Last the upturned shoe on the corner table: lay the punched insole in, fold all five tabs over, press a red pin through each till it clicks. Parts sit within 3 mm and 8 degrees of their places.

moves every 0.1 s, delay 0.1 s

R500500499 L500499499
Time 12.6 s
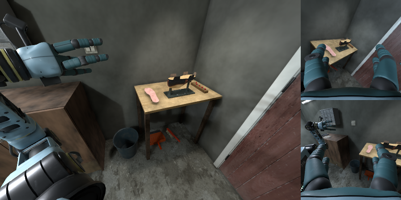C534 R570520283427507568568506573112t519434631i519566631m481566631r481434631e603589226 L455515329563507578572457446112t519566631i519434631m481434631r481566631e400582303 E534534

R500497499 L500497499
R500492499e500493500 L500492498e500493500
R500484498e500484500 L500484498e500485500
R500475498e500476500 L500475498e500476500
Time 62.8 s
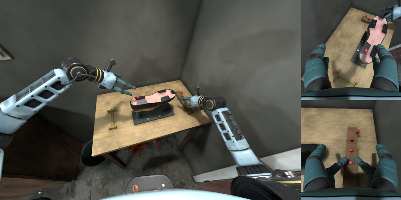C549 R564631367476566571595500532112t519434631i519566631m481517631r481483631e590610254 L464585354553570547566500425112t519566631i519434631m481434631r481566631e386566272 E495549

R500499499
R500498497
R500497496 L499500499
hold
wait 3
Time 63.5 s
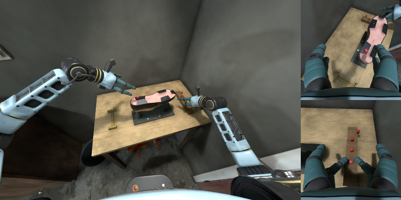C549 R564630367476566571595500532112t519434631i519566631m481517631r481483631e590610253 L464585354553570547566500425112t519566631i519434631m481434631r481566631e385566272 E495549

R500504499
R500508499501501500500
R500512498
R500513498
R501512498
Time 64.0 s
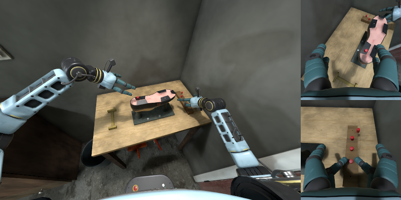C549 R564633367476565572595500532112t519434631i519566631m481517631r481483631e590610253 L464585354553570547566500425112t519566631i519434631m481434631r481566631e385566272 E495549

R500509499
hold
hold
hold
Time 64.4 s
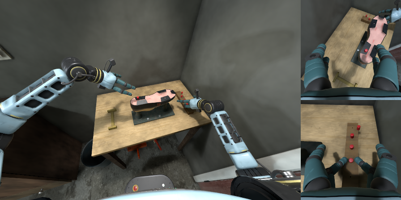C549 R564635367476565572595500531112t519434631i519566631m481517631r481483631e589611252 L464585354553570547566500425112t519566631i519434631m481434631r481566631e385566272 E495549

R500500499
hold
hold
Rm500493498r500506498
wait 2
Rm500494498r500505499
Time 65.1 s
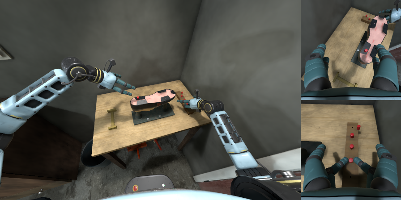C549 R564636367476565572595500531112t519434631i519566631m481513630r481487630e589611252 L464585354553570547566500425112t519566631i519434631m481434631r481566631e385566272 E495549

Rm500494498
hold
hold
hold
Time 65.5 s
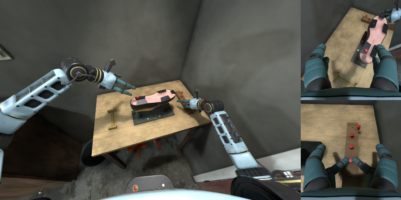C549 R564636367476565572595500531112t519434631i519566631m481512630r481487630e589611252 L464585354553570547566500425112t519566631i519434631m481434631r481566631e385566272 E495549

hold
R500495499
R500489499
R500480499500499500500
R499472499500498500500
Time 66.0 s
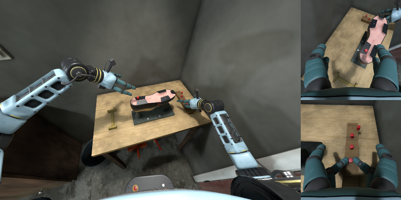C549 R564635367476565572595500531112t519434631i519566631m481512630r481487630e589611252 L464585354553570547566500425112t519566631i519434631m481434631r481566631e385566272 E495549

R498461499500495500500
R497452499500493500500
R495442499500490500500
R494436499500488500500
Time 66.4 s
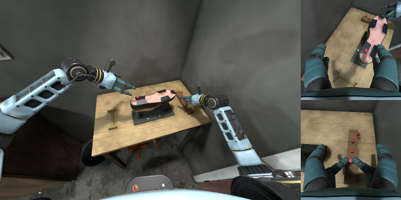C549 R564624367474565571594500535112t519434631i519566631m481512630r481487630e591609255 L464585354553570547566500425112t519566631i519434631m481434631r481566631e385566272 E495549

R488435497500487500500e515479528
R482438495500487500500
R472445490500488500500
R462453485500488500500
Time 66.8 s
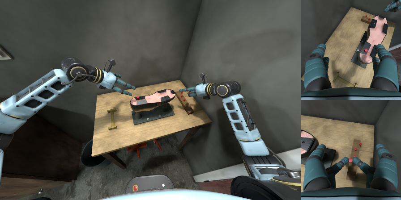C549 R560605366465565567589500546112t519434631i519566631m481512630r481487630e596603262 L464585354553570547566500425112t519566631i519434631m481434631r481566631e385566272 E495549

R451463481500488500500
R444472479500489500500
R438482478500489500500
R436491478500489500500
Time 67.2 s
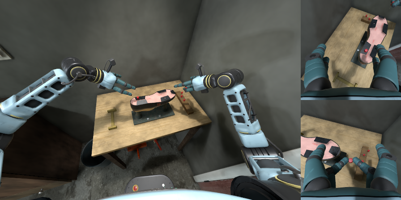C549 R547592361457566562582500557112t519434631i519566631m481512630r481487630e595600269 L464585354553570547566500425112t519566631i519434631m481434631r481566631e385566272 E495549

R434497478500489501500
R433500478500489501500
R432501477500489501500
R432502477500489500500
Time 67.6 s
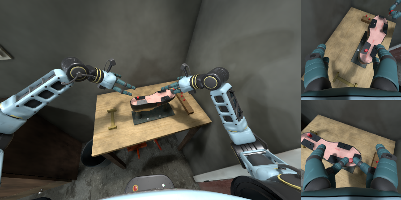C549 R527591355451566557575499566112t519434631i519566631m481512630r481487630e589602274 L464585354553570547566500425112t519566631i519434631m481434631r481566631e385566272 E495549

R432502477500489500500
R433502478500489500500
R438501479500489501500
R444501481500490501500
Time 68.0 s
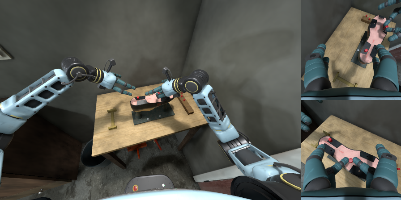C549 R506591348445566551568499574112t519434631i519566631m481512630r481487630e579603279 L464585354553570547566500425112t519566631i519434631m481434631r481566631e386566272 E495549

R458501485500493501500
R470500489501495501500
R483500493
hold
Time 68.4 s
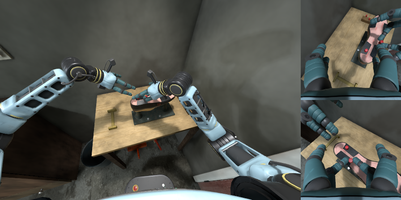C549 R490592344440566546561500579112t519434631i519566631m481512630r481487630e571604283 L464585353553570547566500425112t519566631i519434631m481434631r481566631e386566272 E495549

R498500498500499500500
hold
hold
hold
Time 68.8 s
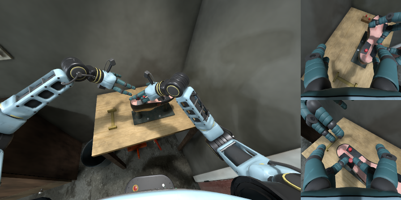C549 R488592343440565545560499580112t519434631i519566631m481512630r481487630e570604283 L464585353553570547566500425112t519566631i519434631m481434631r481566631e386566272 E495549

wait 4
R501503499 L511501499
R501505499 L522502500
R501508499 L534505500
R501509499 L539506501
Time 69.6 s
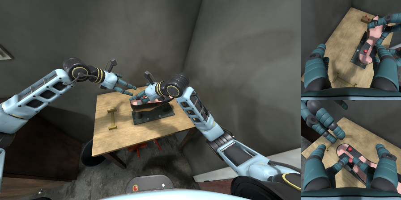C549 R488593343440566545560499580112t519434631i519566631m481512630r481487630e570604283 L466585354553570547566500425112t519566631i519434631m481434631r481566631e387567273 E495549

R501509500 L537509502
R501507500 L530511503
R500505500 L520514503
R500504499 L513515503
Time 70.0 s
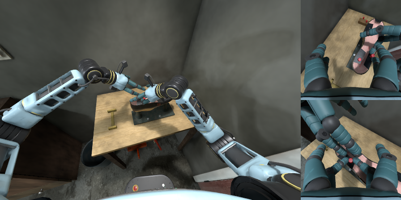C549 R488596343440566545560500580112t519434631i519566631m481512630r481487630e570605281 L477588354553571547566500425112t519566631i519434631m481434631r481566631e392568279 E495549

L507513502
L505509502500501500500
hold
hold
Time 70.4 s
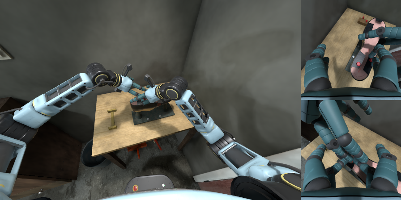C549 R488596343440566545560499580112t519434631i519566631m481512630r481487630e571605281 L480592356553570547566500425112t519566631i519434631m481434631r481566631e395570281 E495549

hold
L500500499
hold
hold
R500501499 L500503499
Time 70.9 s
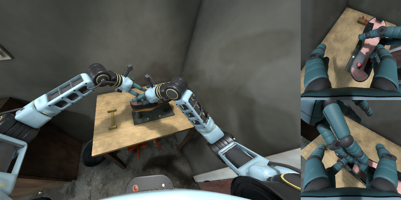C549 R488597343440566545560499580112t519434631i519566631m481512630r481487630e571605281 L480593356553571546566500425112t519566631i519434631m481434631r481566631e395570281 E495549

R500502499 L501505499
R500503499 L501507499
R500504499 L501507499
R501504499 L500508500
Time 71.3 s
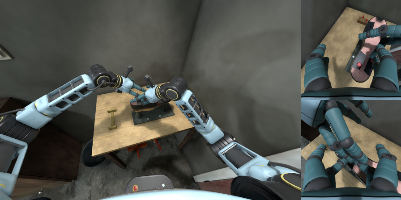C549 R488597343440565545560499580112t519434631i519566631m481512630r481487630e571605281 L481594356553571546566500425112t519566631i519434631m481434631r481566631e395571281 E495549

R501504500 L499510501
R500504500 L498511503
R500503500 L498512504
L498513504r500497501
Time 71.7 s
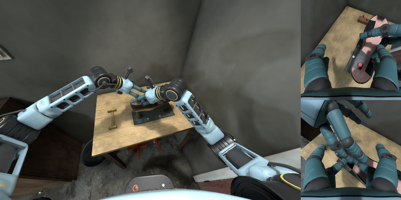C549 R488598343440566545560500580112t519434631i519566631m481511630r481487630e571606280 L480596357554570546566499425112t519566631i519434631m481434631r481569630e395572280 E495549

R501502500 L498515505r500495502
R501503501 L498516505r500492504
L498517505r500489505
Rm500496499 L498517504r500486506
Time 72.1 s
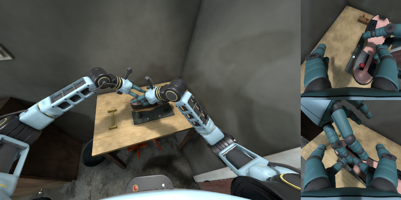C549 R488599344439565545560499580112t519434631i519566631m481512630r481486630e571606280 L480598358555570545566496425112t519566631i519434631m481434631r481576626e396573281 E495549

L499516504r500482508
L499515503r500479509
Lr500478509
R501499499 L500511500r500475510
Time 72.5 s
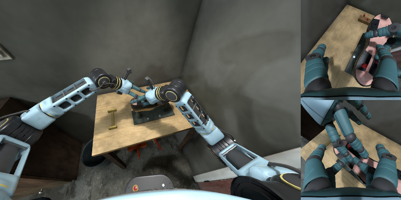C549 R488599344440566545560499580112t519434631i519566631m481512630r481486630e571606280 L479600359556570544566494425112t519566631i519434631m481434631r481577626e396573281 E495549

Lr500473510
L500511500505500505500r500471511
Lr500469511
Lr500467511
Rm500503500r500496500 Lr500466510
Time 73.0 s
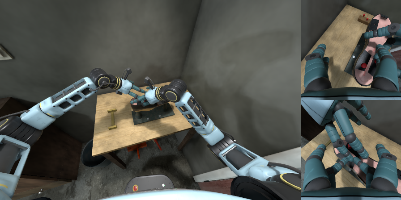C549 R488599344439565546560499580112t519434631i519566631m481512631r481487630e571606280 L479600359557570544566494425112t519566631i519434631m481434631r481575627e396573281 E495549

Rr500497499 Lr500465510
Rm500503499 Lr500465509
Rm500503500r500498500 Lr500464509
Rm500502500r500499501 Lr500463508
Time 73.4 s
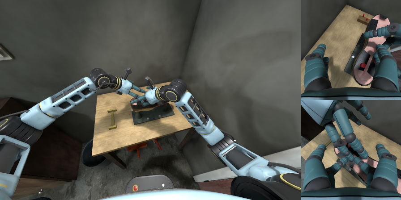C549 R488599344439565546560499580112t519434631i519566631m481515631r481484630e571606280 L479599359557570544566493425112t519566631i519434631m481434631r481572629e396573282 E495549

Lr500463508
Lr500462508
Lr500462508
R499501502 Lr500461508
Lr500460508
hold
Lr500459507
Lr500458507
Lr500457507
Lr500457507
Lr500457507
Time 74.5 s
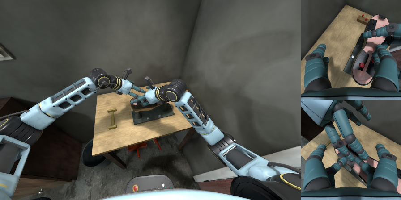C549 R488599344439565546560499580112t519434631i519566631m481517631r481483631e571606281 L479599359557570543565493425112t519566631i519434631m481434631r481569630e395574282 E495549

Lr500456507
hold
R498502504 Lr500455507
R498503505
Lr500454506
hold
Lr500454506
Lr500453506
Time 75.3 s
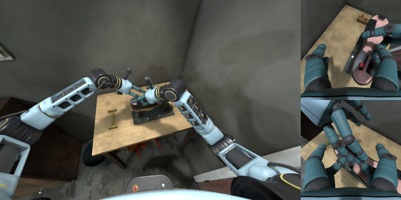C549 R488600345439565546560499580112t519434631i519566631m481517631r481483631e570606281 L479599359557570543565493425112t519566631i519434631m481434631r481568630e395574282 E495549

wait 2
R502499500 L498509504
R506496498 L499503501
R513491497 L499495498
R519486498500501500500 L499486497
R529484503500503500500 L499479499
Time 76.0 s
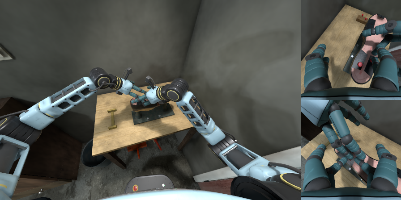C549 R490598344439565546560499580112t519434631i519566631m481517631r481483631e571606280 L480598357556571544565495425112t519566631i519434631m481434631r481562633e395573281 E495549

R538484509500506500500 L500474503r500462503
R548487515500508500500 L506475508502500503500r500499500
R556490519500509500500e529492494 L513477515500500503500r500530496
R562493524500510500500e530491492 L520481524499500503500r500536495
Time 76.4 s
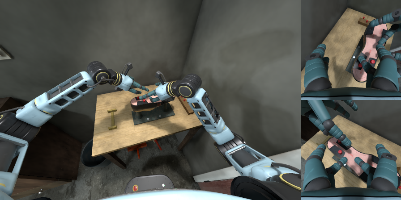C549 R502593345442565549564500577112t519434631i519566631m481517631r481483631e578605278 L481591358553571546566499425112t519566631i519434631m481434631r481532637e396570281 E495549

R565494528500511500500 L523486531498500503500r500527494
R565495529500512500500 L523489533
R565496529501512500500 L520491530499500502500
R564497528501512500500 L516493523499500502500r500503499
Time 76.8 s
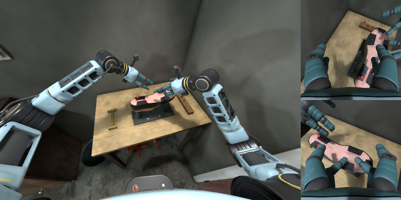C549 R522591354448565555572500569112t519434631i519566631m481517631r481483631e586602276 L487587367551574544566499425112t519566631i519434631m481434631r481564632e405566289 E495549

R563499528501511500500 L511495515
R562504528500511500500 L506497509
R559511528500511499500
R555521528501511499500 L501499501
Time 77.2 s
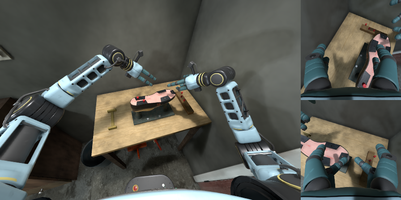C549 R541592363454565561580501560112t519434631i519566631m481517631r481483631e592600273 L490585372550575543566500425112t519566631i519434631m481434631r481566631e412564293 E495549

R548530526501512499500
R539542523501512500500
R529550518501513500500
R519559514500513500500
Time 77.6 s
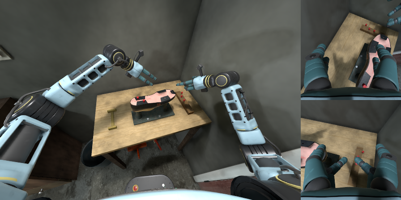C549 R557601372462564566587500550112t519434631i519566631m481517631r481483631e595600270 L491585373550575544566500425112t519566631i519434631m481434631r481566631e413564294 E495549

R511564510500513499500
R505563507500512499500
R502558505501511499500
R500545503501509500500
